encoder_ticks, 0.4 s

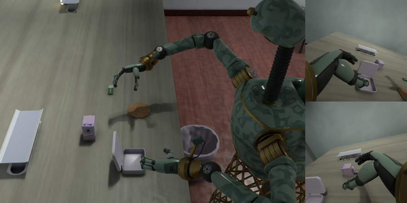R joints 128 63 38 85 -3 -22 -7, 521 -237 920, 25 83 -50, 96 -26 5, 69, tips 13 -1 105, 18 80 105, 3 81 105. L joints 133 76 48 134 44 27 -45, 423 124 929, 29 -85 -43, -94 -34 5, 62, tips 13 -2 105, 18 -77 105, 3 -76 105. Torso joints 544. Camera 471 803 1719, -4 -76 -65, -100 4 2
3505,2768,2485,3011,2009,1803,1971,69,13,-1,105,18,80,105,3,81,105,3563,2911,2597,3576,2549,2360,1539,62,13,-2,105,18,-77,105,3,-76,105,544

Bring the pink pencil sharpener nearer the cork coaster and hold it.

3449,2534,2456,2870,1983,1874,1986,69,13,-2,105,18,81,106,3,81,105,3428,2650,2710,3611,2391,2570,1814,62,13,-1,105,18,-77,105,3,-76,105,544
